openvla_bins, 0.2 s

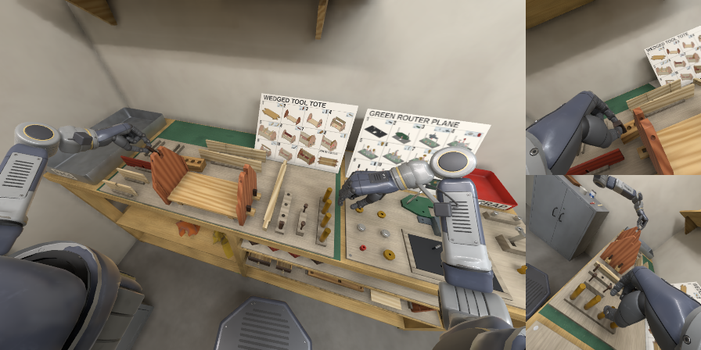R 253 88 523, -17 62 76, -97 -26 -1, 11, tips 15 29 124, 15 66 125, 7 43 74, -10 40 66, -21 39 59. L -410 -98 618, 40 41 82, -23 91 -35, 0, tips 17 -36 124, 16 -57 125, 7 -45 64, -11 -43 57, -22 -41 52. Base. Head 9 49. Camera 625, 0 -66 -75

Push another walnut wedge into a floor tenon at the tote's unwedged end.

128 128 128 128 128 128 30 128 128 128 128 128 128 128 128 128 128 128 128 128 128 128 130 150 161 127 126 119 0 128 128 128 128 128 128 128 128 128 128 128 128 128 128 128 128 128 128 128 128
